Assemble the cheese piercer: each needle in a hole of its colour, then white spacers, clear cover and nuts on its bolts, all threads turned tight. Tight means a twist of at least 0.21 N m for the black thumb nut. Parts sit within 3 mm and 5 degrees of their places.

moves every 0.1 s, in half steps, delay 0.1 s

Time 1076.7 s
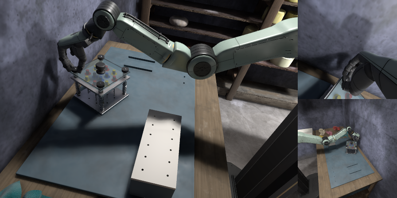C541 R440612416494600503409493541018t517532648i531566649m508573649r486551567e555583399

R498500501502556499500
R498500501500552500500
R498500501500544500500t508522494
R498498501502536499500
R498500501502532499500t511523494i498493497m499488495
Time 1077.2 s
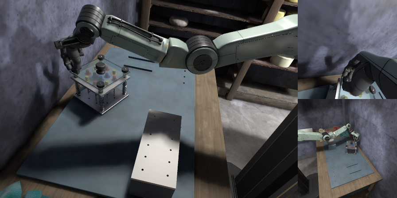C541 R440612416496600505439493579018t514532648i530564649m508573650r486551567e549572392

R498500501500520500500
hold
R500500500500502500500
Rt513523494i499494497m500487494
Rt510517496i499495498m500490496
Rt503506499i500498500m500497499
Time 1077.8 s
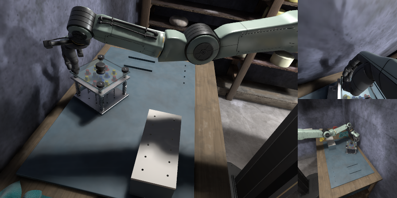C541 R440612417497600506452493587018t515532648i530564649m509573650r486551567e546563390

Rt499500500i499500500m499500500
R500500500t500499500i500501500m499500500
Rm499501500
Rt501500500i500501500
Rt501498500i500503500m500503500
Rt503494500i500511500m500508500r500499504
Rt504492500i501520500m500510500r500499506
